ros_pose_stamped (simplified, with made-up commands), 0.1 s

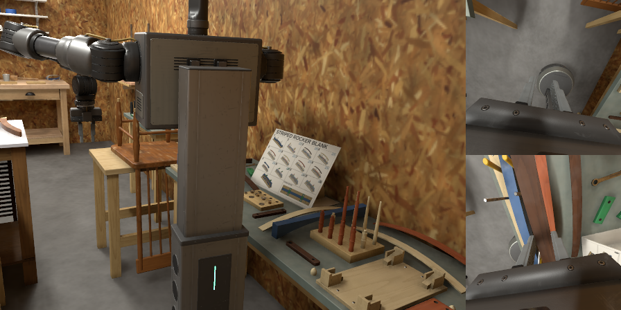R 665 -284 203, -1 0 -100, 17 -99 -1, 31. L 450 309 282, 0 0 -100, 4 -100 0, 30. Base. Camera -1153 388 667, 88 -39 -27, -39 -92 5
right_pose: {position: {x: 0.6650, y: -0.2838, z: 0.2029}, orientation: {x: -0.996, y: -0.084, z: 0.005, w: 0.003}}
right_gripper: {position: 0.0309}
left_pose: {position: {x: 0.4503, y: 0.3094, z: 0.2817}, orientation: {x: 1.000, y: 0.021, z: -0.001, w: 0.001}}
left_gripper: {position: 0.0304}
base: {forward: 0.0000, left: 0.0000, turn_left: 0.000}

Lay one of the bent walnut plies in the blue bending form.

right_pose: {position: {x: 0.6751, y: -0.2813, z: 0.1956}, orientation: {x: -0.998, y: -0.058, z: 0.000, w: -0.003}}
right_gripper: {position: 0.0216}
left_pose: {position: {x: 0.4497, y: 0.3098, z: 0.2816}, orientation: {x: 1.000, y: 0.021, z: -0.001, w: 0.000}}
